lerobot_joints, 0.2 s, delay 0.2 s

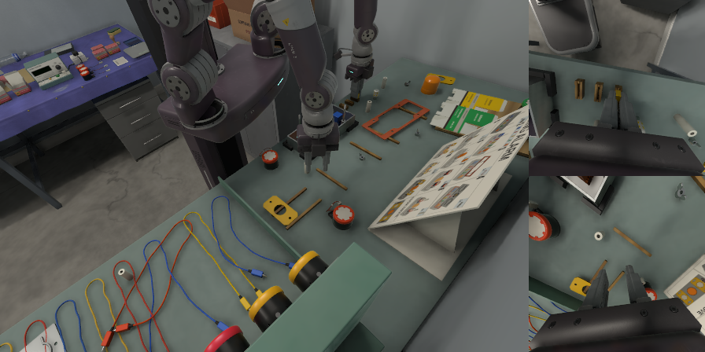R joints -9 15 32 113 1 19 73, 363 -139 101, 0 0 -100, 90 43 0, 33. L joints 26 26 37 108 2 9 -48, 333 323 30, 0 0 -100, 35 94 0, 7. Torso joints 761. Base. Camera 534 -581 618, -41 51 -75, 86 49 -13
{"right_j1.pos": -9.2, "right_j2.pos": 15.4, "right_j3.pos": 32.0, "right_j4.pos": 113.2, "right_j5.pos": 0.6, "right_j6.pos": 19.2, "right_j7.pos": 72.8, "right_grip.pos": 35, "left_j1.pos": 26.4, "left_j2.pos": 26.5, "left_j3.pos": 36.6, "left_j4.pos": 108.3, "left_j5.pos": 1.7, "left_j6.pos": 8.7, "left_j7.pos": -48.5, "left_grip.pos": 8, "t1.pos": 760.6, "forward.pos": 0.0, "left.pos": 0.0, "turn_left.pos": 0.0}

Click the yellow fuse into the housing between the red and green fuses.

{"right_j1.pos": -9.2, "right_j2.pos": 15.4, "right_j3.pos": 32.1, "right_j4.pos": 113.2, "right_j5.pos": 0.7, "right_j6.pos": 19.2, "right_j7.pos": 72.8, "right_grip.pos": 35, "left_j1.pos": 25.3, "left_j2.pos": 22.1, "left_j3.pos": 35.5, "left_j4.pos": 111.5, "left_j5.pos": 1.3, "left_j6.pos": 10.9, "left_j7.pos": -46.9, "left_grip.pos": 0, "t1.pos": 760.7, "forward.pos": -0.2, "left.pos": 0.0, "turn_left.pos": 0.0}
